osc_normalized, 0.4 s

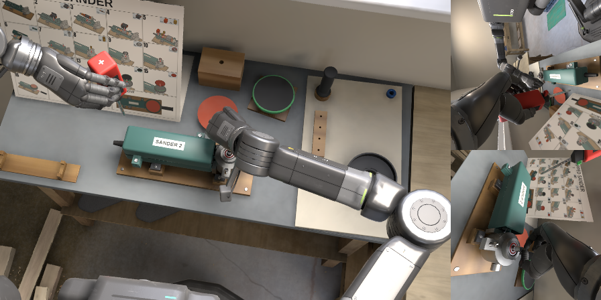R 509 -42 97, 38 -21 -90, 41 91 -4, 0, tips 18 35 106, 19 54 109, 7 44 68, -10 41 61, -21 40 55. L 496 208 283, 53 -49 -69, 69 72 2, 35, tips 17 -22 124, 22 -72 126, 4 -72 125, -12 -71 121, -27 -88 110. Base. Camera 72 -94 1143, 36 5 -93, 16 -99 0

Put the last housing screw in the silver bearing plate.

[-0.003, 0.000, -0.017, 0.000, 0.000, 0.000, 1.00, 0.000, 0.000, 0.000, 0.000, 0.000, 0.000, 0.000, 0.000, 0.000, 0.000, 0.000, 0.000, 0.000, 0.000, 0.000, 0.000, 0.000, 0.000, 0.000, 0.000, 0.000, 0.57, 0.000, 0.000, 0.000, 0.000, 0.000, 0.000, 0.000, 0.000, 0.000, 0.000, 0.000, 0.000, 0.000, 0.000, 0.000, 0.000, 0.000, 0.000]
